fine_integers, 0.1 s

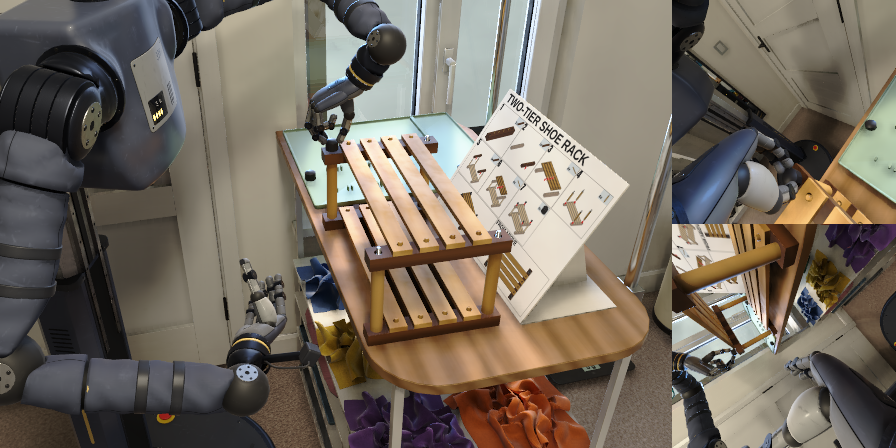R 290 -99 129, -30 77 56, 24 63 -74, 96, tips 15 -12 123, 21 106 124, 4 106 125, -13 107 122, -28 104 102. L 364 252 214, 1 0 -100, 100 0 1, 17, tips 16 -31 124, 23 -63 125, 6 -63 125, -10 -40 66, -21 -39 60. Base. Camera 524 -968 806, -10 83 -55, 99 12 -1
29020,-9940,12858,-8887,-3966,-939,9600,1496,-1209,12305,2110,10570,12422,396,10636,12531,-1253,10674,12161,-2815,10439,10221,36443,25166,21370,22187,22153,82,1710,1562,-3110,12419,2327,-6323,12542,624,-6317,12473,-964,-4049,6582,-2128,-3889,5972,0,0,0

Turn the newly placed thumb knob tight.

29041,-9878,12847,-8893,-3968,-934,9600,1492,-1200,12307,2112,10562,12425,393,10631,12533,-1256,10666,12164,-2816,10434,10224,36495,25084,21160,27295,15572,91,1387,1562,-3410,12319,2328,-6023,12442,624,-6117,12473,-964,-4049,6482,-2128,-3889,5872,3,-1,-1
